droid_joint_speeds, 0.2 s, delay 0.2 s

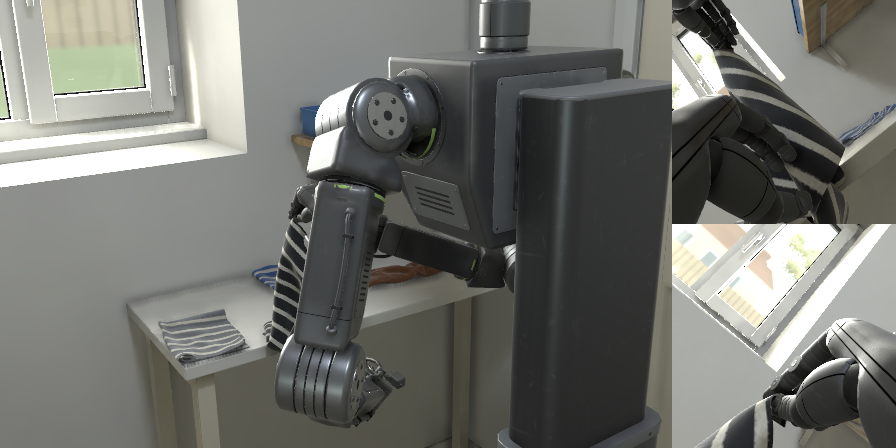R joints 15 0 -60 104 111 62 -112, 494 88 1051, 83 3 -56, 56 2 83, 0, tips 10 35 105, 17 40 105, 2 40 106, -10 38 102, -23 40 92. L joints -18 26 -43 93 -121 -45 134, 373 96 831, 81 -17 -55, -54 11 -83, 26, tips 12 -20 104, 17 -58 105, 3 -58 105, -11 -59 102, -23 -60 92. Torso joints 825. Base. Camera -655 707 1420, 82 -50 -29, -53 -85 -3

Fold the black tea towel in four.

[0.00, 0.00, 0.00, -0.01, 0.00, 0.00, 0.00, 1.00, 0.000, 0.000, 0.000, 0.000, 0.000, 0.000, 0.000, 0.000, 0.000, 0.000, 0.000, 0.000, 0.000, 0.000, 0.000, 0.00, 0.00, 0.00, 0.00, 0.00, 0.00, 0.00, 0.68, 0.000, 0.000, 0.000, 0.000, 0.000, 0.000, 0.000, 0.000, 0.000, 0.000, 0.000, 0.000, 0.000, 0.000, 0.000, 0.000, 0.000, 0.000, 0.00]
